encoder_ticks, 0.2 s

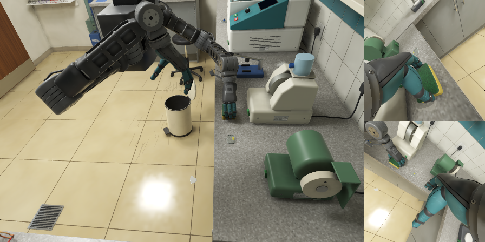R joints 98 116 -58 138 -70 103 -154, 234 -418 1246, -34 -1 -94, 94 -1 -34, 96, tips 15 -12 123, 21 106 124, 4 106 125, -13 107 122. L joints 54 5 -74 85 60 -62 -20, 444 -175 932, 10 4 -99, -1 100 4, 79, tips 15 1 124, 21 -93 125, 4 -92 125, -13 -89 121. Torso joints 417. Base. Camera 394 -1096 1663, -15 75 -65, 99 12 -8
3163,3366,1383,3620,1250,3215,291,96,15,-12,123,21,106,124,4,106,125,-13,107,122,2667,2110,1203,3018,2727,1342,1816,79,15,1,124,21,-93,125,4,-92,125,-13,-89,121,417,0,0,2048

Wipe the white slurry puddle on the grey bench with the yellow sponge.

3163,3366,1383,3620,1250,3216,291,96,15,-12,123,21,106,124,4,106,125,-13,107,122,2657,2166,1212,3070,2738,1336,1808,63,15,-3,124,21,-90,126,4,-91,125,-13,-87,121,417,0,0,2048
